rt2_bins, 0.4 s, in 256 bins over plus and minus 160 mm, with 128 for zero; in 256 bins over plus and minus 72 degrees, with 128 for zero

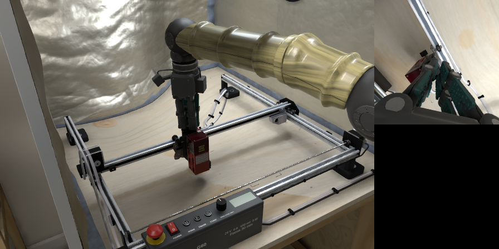R 1009 -20 170, -1 0 -100, 70 -71 -1, 8. Camera 267 352 649, 77 -38 -51, -47 -88 -5

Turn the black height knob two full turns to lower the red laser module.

0 128 128 128 128 128 128 197
